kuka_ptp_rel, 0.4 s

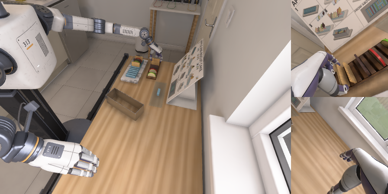R joints 16 136 -43 134 87 -13 36, 369 -432 249, 0 0 -100, 100 0 0, 96, tips 15 -12 123, 21 106 124, 4 106 125, -13 107 122, -28 104 102. L joints 58 44 -57 52 77 -47 -17, 706 412 55, 0 0 -100, -96 27 0, 38, tips 15 -10 124, 15 -82 125, 6 -44 69, -10 -40 61, -21 -39 55. Torso joints 662. Base. Camera 562 -599 732, 5 67 -74, 100 -4 3

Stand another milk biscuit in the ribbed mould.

R: PTP_REL {A1 -0.02, A2 0.02, A3 0.05, A4 0.04, A5 -0.17, A6 -0.02, A7 0.21}
L: PTP_REL {A1 2.17, A2 7.21, A3 -1.08, A4 14.24, A5 -2.23, A6 -5.25, A7 9.98}
L: GRIP(22.8)
L: SET_middle({middle_x 0.0, middle_y -0.1, middle_z -4.1})
L: SET_ring({ring_x 0.1, ring_y -0.4, ring_z -2.8})
L: SET_little({little_x -0.6, little_y -0.5, little_z -2.6})
